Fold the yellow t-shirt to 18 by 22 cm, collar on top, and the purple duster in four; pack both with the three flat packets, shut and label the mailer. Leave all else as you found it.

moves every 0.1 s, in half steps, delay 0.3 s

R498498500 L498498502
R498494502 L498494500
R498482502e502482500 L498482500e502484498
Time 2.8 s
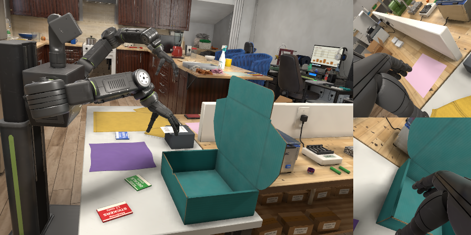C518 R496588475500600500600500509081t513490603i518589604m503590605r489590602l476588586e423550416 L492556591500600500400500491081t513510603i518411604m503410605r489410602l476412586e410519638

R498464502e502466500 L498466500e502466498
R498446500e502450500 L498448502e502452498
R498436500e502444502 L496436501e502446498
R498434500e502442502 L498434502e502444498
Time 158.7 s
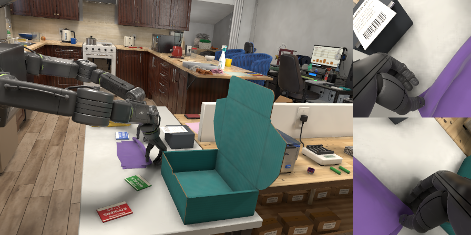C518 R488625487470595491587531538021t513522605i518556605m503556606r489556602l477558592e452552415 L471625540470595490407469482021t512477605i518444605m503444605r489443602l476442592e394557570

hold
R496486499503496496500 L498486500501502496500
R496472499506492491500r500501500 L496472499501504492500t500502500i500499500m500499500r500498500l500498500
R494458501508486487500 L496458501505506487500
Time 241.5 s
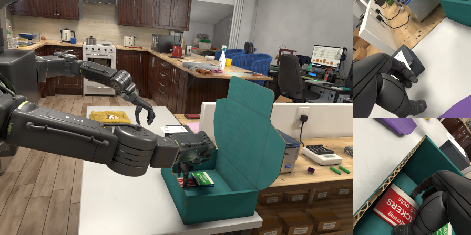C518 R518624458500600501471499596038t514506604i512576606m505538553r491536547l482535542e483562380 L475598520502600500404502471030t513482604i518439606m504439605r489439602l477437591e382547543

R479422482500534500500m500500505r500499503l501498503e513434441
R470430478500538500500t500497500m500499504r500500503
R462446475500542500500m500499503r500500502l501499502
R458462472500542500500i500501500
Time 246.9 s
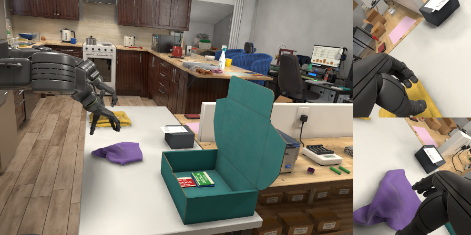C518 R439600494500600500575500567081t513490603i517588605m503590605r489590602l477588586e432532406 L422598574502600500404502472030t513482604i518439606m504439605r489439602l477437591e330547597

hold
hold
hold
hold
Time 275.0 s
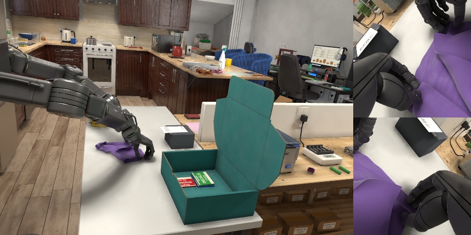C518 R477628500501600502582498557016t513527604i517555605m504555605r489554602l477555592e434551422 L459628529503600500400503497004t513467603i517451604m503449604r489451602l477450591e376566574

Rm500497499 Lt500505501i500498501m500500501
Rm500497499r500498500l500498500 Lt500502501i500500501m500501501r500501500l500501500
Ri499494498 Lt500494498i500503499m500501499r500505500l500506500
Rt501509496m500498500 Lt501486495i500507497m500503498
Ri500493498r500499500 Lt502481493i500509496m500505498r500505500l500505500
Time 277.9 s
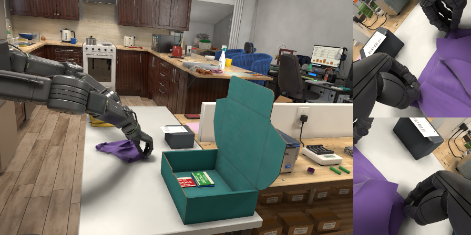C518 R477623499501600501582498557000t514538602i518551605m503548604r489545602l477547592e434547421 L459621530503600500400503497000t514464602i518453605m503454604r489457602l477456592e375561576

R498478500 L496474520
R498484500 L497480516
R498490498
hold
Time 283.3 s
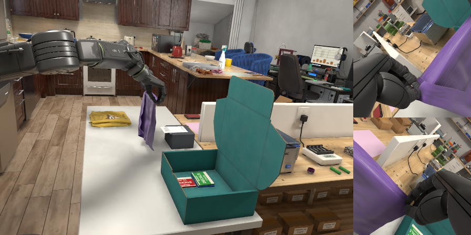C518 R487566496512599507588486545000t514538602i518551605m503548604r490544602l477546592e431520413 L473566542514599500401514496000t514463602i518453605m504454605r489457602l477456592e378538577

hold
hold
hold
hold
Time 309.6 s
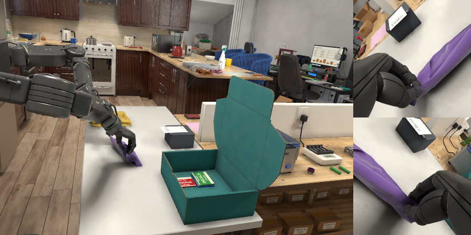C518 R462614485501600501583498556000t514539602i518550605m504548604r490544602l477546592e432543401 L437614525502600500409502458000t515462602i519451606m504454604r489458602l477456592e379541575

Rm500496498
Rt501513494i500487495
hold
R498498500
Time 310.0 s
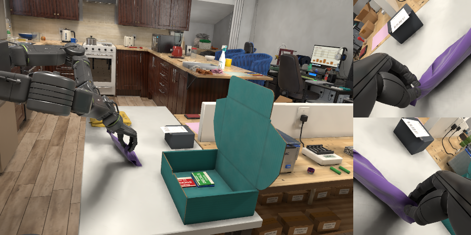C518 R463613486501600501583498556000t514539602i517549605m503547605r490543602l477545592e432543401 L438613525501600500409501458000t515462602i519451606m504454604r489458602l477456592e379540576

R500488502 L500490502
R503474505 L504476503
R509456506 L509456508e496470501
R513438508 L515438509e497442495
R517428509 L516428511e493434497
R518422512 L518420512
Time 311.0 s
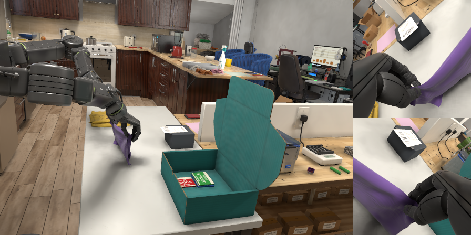C518 R466601487501600501583498556000t514539602i518549606m503547604r490543602l477545592e432536402 L441601527502600500409502458000t515462602i519451606m504454604r489458602l477456592e378530576

R506468503 L506470503
L502484500
L500494500
hold
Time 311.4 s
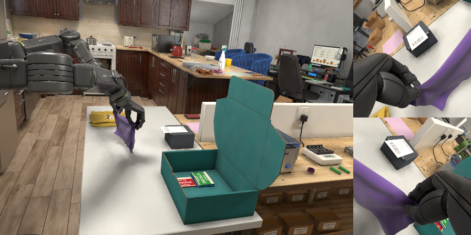C518 R469590489501600501583498556000t514539602i518549606m503547604r490543602l477545592e432530403 L444590529502600500409502458000t515462602i519451606m504454604r489458602l477456592e375524576

hold
hold
hold
hold
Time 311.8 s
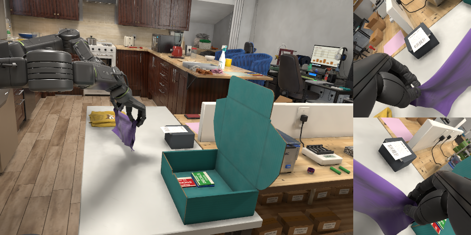C518 R469588489501600501583498556000t514539602i518549606m503547604r490543602l477545592e431530403 L444588530502600500409502458000t515462602i519451606m504454604r489458602l477456592e375524576

hold
hold
hold
hold
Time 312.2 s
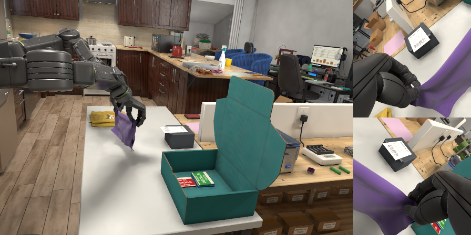C518 R469588489501600501583498556000t514539602i518549606m503547604r490543602l477545592e431530403 L444588530502600500409502458000t515462602i519451606m504454604r489458602l477456592e375524576

hold
hold
hold
hold
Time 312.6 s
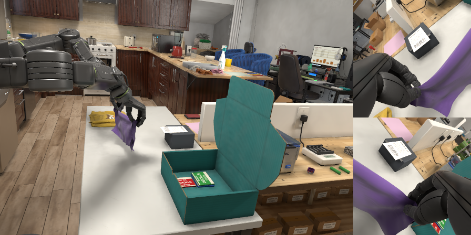C518 R469588489501600501583498556000t514539602i518549606m503547604r490543602l477545592e431530403 L444588530502600500409502458000t515462602i519451606m504454604r489458602l477456592e375524576

hold
hold
hold
hold
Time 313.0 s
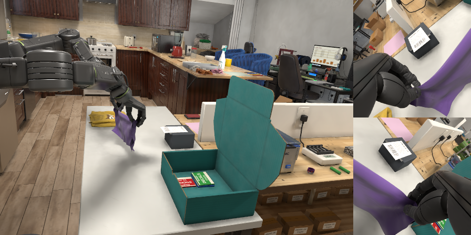C518 R469588489501600501583498556000t514539602i518549606m503547604r490543602l477545592e431530403 L444588530502600500409502458000t515462602i519451606m504454604r489458602l477456592e375524576

hold
hold
hold
hold
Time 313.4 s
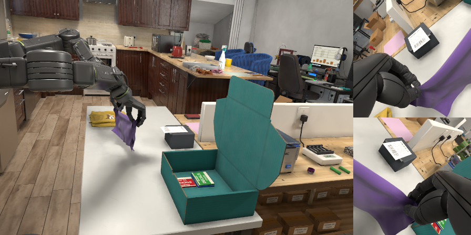C518 R469588489501600501583498556000t514539602i518549606m503547604r490543602l477545592e431530403 L444588530502600500409502458000t515462602i519451606m504454604r489458602l477456592e375524576

hold
R489500496500504500500 L494500499500502500500
R479504492500506500500 L488504498500506500500
R464508487500510500500 L478508496500510500500
R452510483500514500500 L473510493500514500500
R445512479500516502500 L469512492500516500500
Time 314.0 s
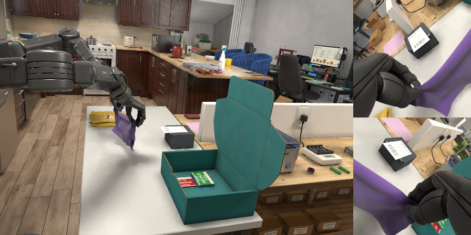C518 R468588489501600501583498555000t514539602i518549606m503547604r490543602l477545592e431530403 L444588530502600500409502458000t515462602i519451606m504454604r489458602l477456592e375524576

R441512479500518502500e498498491 L467512492500518502500
R441514479500518502500e498496491 L469514492500518502500
R441514479500518502500 L469514492500518502500
R441512479498518502500 L467514492500518502500e483502513
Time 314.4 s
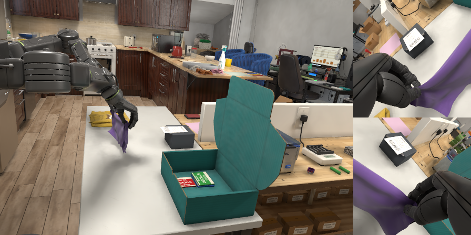C518 R461590486501600501587499549000t514539602i518549606m503547604r490543602l477545592e431530401 L440590529502600500406502465000t515462602i519451606m504454604r489458602l477456592e373525579

R443512479498516502500 L469512494500518502500
R452510483498514502500e500494500 L472510495500514502500
R464510487500510500500e499488504 L480508496500510500500
R479516492500506500500e500486510 L488516498
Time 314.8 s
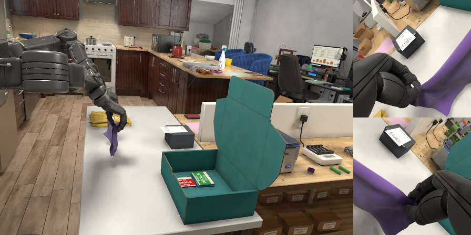C518 R452592483500600500592500540000t514539602i518549606m503547604r490543602l477545592e431530399 L435593527500600500403501475000t515462602i519451606m504454604r489458602l477456592e370526581

R491526496e502498511 L496528499
R502540500e506512513 L504542501
R512548502 L512548502
R519544506500500502500 L519544506500500502500
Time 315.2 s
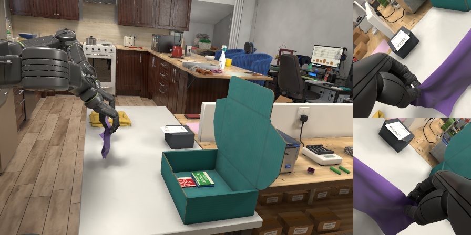C518 R446595481500600500594500535000t514539602i518549605m503547604r490543602l477545592e430528400 L432595527500600500402500481000t515462602i519451606m504454604r489458602l477456592e368526582

R527534507499500504500 L527534507499500504500
R539524511499500506500 L539522511497500506500
R550516516497500506500e507522518 L550514516497500506500
R558514517497500507500e507518520 L557512519497500506500
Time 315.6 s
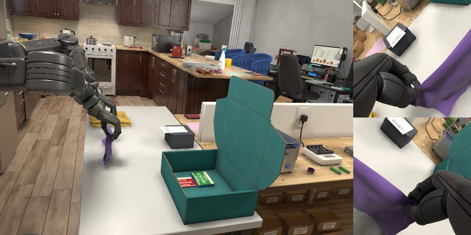C518 R448602482499600500594501534000t514539602i518549605m503547604r490543602l477545592e431531402 L434602528499600500402499481000t515462602i519451606m504454604r489458602l477456592e370530582

R560514517499500508500 L560514517499500508500
R558516517498500510500 L558518517496500509500e534504472
R554522516498500512500 L554522516496500511500
R550526516495500513500 L552526516495500513500
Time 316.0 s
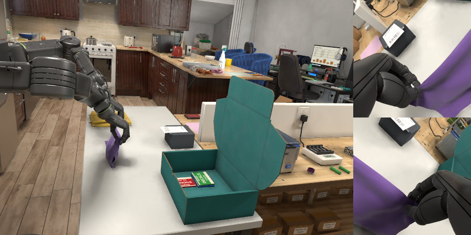C518 R457605484495600498594505534000t514539602i518549605m503547604r490543602l477545592e432534405 L442605530495600498402495481000t515462602i519451606m504454604r489458602l477456592e373532580

R550530516495500513500 L550530516495500513500
R548534515495500513500 L548534515495500513500
R548534515495500513500 L548534515495500513500
R548536513495500515500 L548536515495500515500
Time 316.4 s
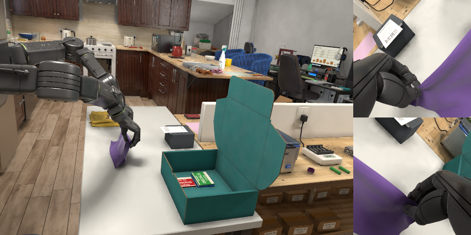C518 R465609487488599496593513534000t514539602i518549605m503547604r490543602l477545592e433537409 L451609533488599496403487481000t515462602i519451606m504454604r489458602l477456592e378533576

R548536513495500517500 L548534515495500517500
R548536513494500521500 L548536515494500521500
R546536515494500521500 L546536513494500521500
R542534514494500521500 L541536512494500521500
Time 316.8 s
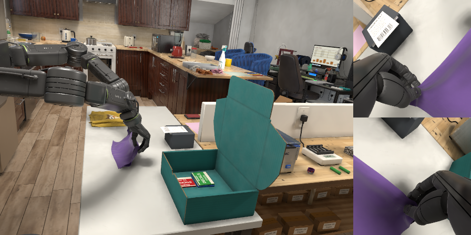C518 R474615490479597493591522534000t514539602i518549606m503547604r490543602l477545592e434542416 L460615535479598493404478482000t515462602i519451606m504454604r489458602l477456592e384538570

R537532511495500517500 L535532511495500517500
R527526507495502513500 L527526509495500513500
R517518505498502510500 L519518506496500509500
R508510501499500506500 L510510502499500506500
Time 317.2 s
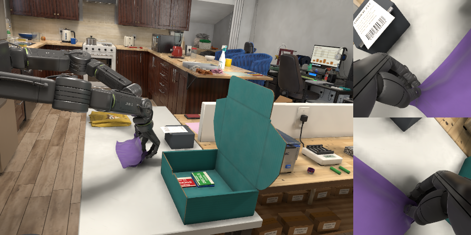C518 R481621492467594489588535533000t514539602i518549606m503547604r490543602l477545592e434549427 L467621538467594490408465483000t515462602i519451606m504454604r489458602l477456592e391546562

R504504501
hold
hold
hold
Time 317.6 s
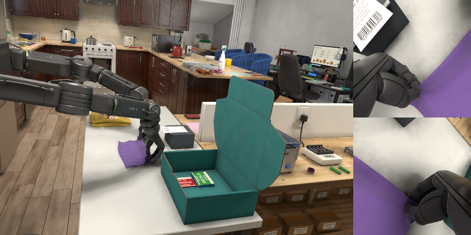C518 R485624493461591488586541532000t514539602i518549606m503547604r490543602l477545592e431554437 L470624539461591488410460484000t515462602i519451606m504454604r489458602l477456592e395552553

hold
Rt500511495i499489496 L498498500t500489495i498512496r500499500l500499500
R500498500t499503499i499494498m500499500r500503500l499503500 L500498500t499497498i499507497m500499500r500496500l500496500
R502498500t499490502i499502500m500505501r500508500l499509500 L502498500t498509501i499498499m500494501r500493500l500491500
R504498501t498490502i499501500m500504501l500505500 L504498501t498509502i500499499m500495501r500493500l501494500
R504496499t499483502i500507500m500510501r500508500l500509500 L506498501t498516502i500492500m499490501r500490500l500491500
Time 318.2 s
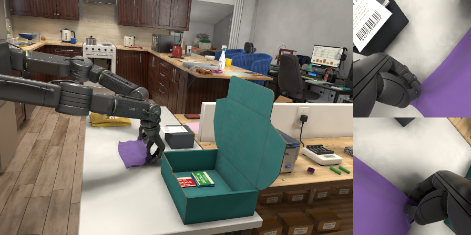C518 R485625493461591488586541532000t514539602i518549606m503547604r490543602l477545592e431555438 L471624539461591488410460483000t515462602i518451606m504454604r489458602l477456592e395552553

R504494501t499493501i500502500m500502500r500503500l501503500 L506496501t499508502i500496501m500496501r500494500l500495500
R506492501t500492501i500506500m500506500r500507500l500507500 L506492501t500509501i500492501m500493501r500491500l500492500
R504488501t500499500i500502500m500501500r500503500l500503500 L504488501t500502500i500498500m500498500r500497500l500496500
R504482501t500495500i500506500m500506500r500507500l500507500 L504482501t501504500i500495500m500496500r500495500l500494500
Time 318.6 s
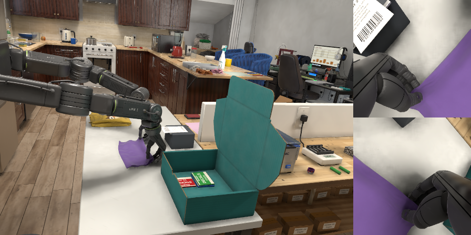C518 R486624493461591488586541532014t513526604i517553605m503553605r490552602l477553592e430555440 L472625539461591488410460483014t512474604i518447605m503446605r489448602l477447592e396553551

R502478500 L502478500
R500482500 L500480500t500503500
R498488500r500501500 Lm500499500
hold
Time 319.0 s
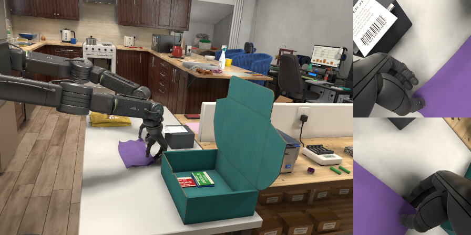C518 R487623494461591488586541532023t512522605i517557605m503557605r489558602l477559592e430555442 L473623540461591488410460483024t513479605i518442605m503442605r489442602l477440592e397553549

hold
hold
hold
hold
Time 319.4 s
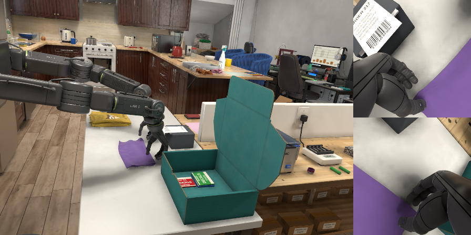C518 R488621494461591488586541532028t512519605i517560605m503560605r489560602l477562592e430554442 L474621540461591488410460483028t513481604i518440605m504441605r489440602l477438592e397552550

R494498497
R493498495 L494498499
hold
hold
R496498497
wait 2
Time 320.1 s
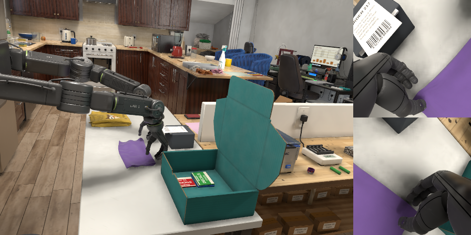C518 R487621494461591488586541532028t512519605i517560605m503560605r489560602l477562592e430554441 L473621540461591488410460483028t513481604i518440605m504441605r489440602l477438592e396552550

R496486497503496496500t500499500i500501500m500501500r500501500l500501500 L496486501501500496500m500499500
R494472497506490491500t500497500i500502500m500502500r500502500l500502500e511476463 L493474503502502488500t500501500i500499500r500499500l500499500
R491456496512482482500i500503500m500503500r500503500l500503500e520460435 L489458506504504480500e476456554
R486448497516476479500i500502500m500502500r500502500l500502500 L484448509505506474500
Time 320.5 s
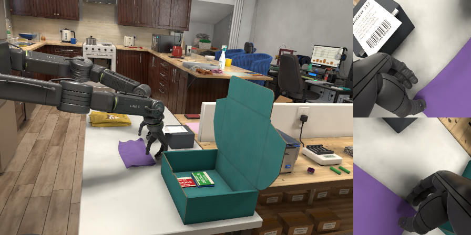C518 R488621494461591488586541532028t512519605i517560605m503560605r489560602l477562592e430554441 L473621540461591488410460483028t513481604i518440605m504441605r489440602l477438592e396552550

R484454497518468481500t500497500i500503500m500503500r500503500l500503500 L479454512504508476500
R484466497515462485500i500502500m500502500r500502500 L477466514504510480500
R484476497512458488500t500496500i500503500m500503500r500503500l500503500 L477476516503512484500
R484482497510458490500t500498500m500501500 L474482518501512486500
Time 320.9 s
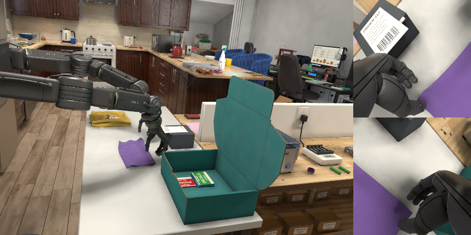C518 R487615494471595490585530543033t512517605i518562606m503563605r489563602l477565592e434547429 L473615541471595491406470485030t512482604i518439606m503440606r489439602l477437592e391544561

R482486499510456492500t501496500i500503500m500503500r500503500l500503500 L470484519500512488500
R482486501510456492500t501498500m500502500 L466486518500512490500
R480488498510456492500t500496500i500503500m500504500r500504500l500503500 L464488520502514490500
R480488500510456492500t500498500m500502500r500502500 L462488519502514488500
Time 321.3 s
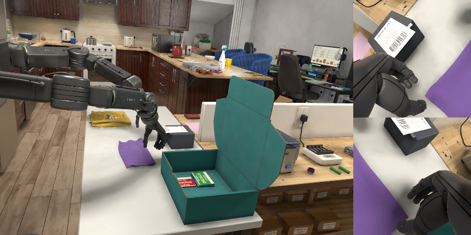C518 R485611493480597491576522561039t512514605i518565606m503565605r489566602l477567592e434546423 L470611544479598494403479490030t512482604i518439606m503440606r489439602l477437592e387541567

R478490500510456492500t500496500i500504500m500503500r500503500l500503500e498508477 L457490520502514488500
R476490499510456492500t500498500i500502500 L453492522502512488500e454486540
R474492499510456492500t500497500i500503500m500503500r500503500l500503500 L451492523502512490500
R471492501509456494500 L449492523500514490500
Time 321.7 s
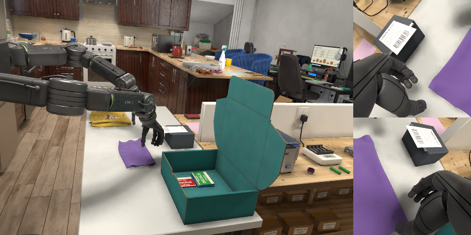C518 R483609494486599492559514579045t513510605i518568606m503568605r489569602l476571592e434548417 L465609547485599497401485497030t512482604i518439606m503440606r489439602l477437592e381539574

R471494501509456494500t500496500i500503500m500504500r500504500l501503499 L445494522500514490500
R469496500508456491500t500497500r500502500 L443496524502514490500
R469496500508458491500t500497500i500503500m500503500r500503500l500502499 L443496524502512490500
R474496499507464493500t500498500i500503500m500502500r500502500l500503499 L447498523502510490500
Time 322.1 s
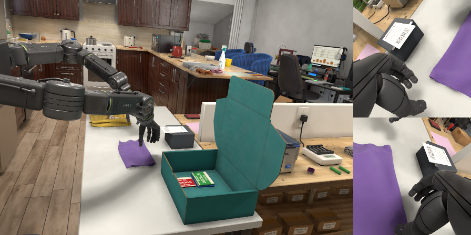C518 R479608494493600495535507593052t513507605i518571606m503571605r489572602l476575592e434550413 L456608551493600498400493505030t512482604i518439606m503440606r489439602l477437592e370537583

R478498500507470495500t500498500r500502500 L456498516501508492500
R482500501505478497500 L465498512501506496500
L478498506500504498500
hold
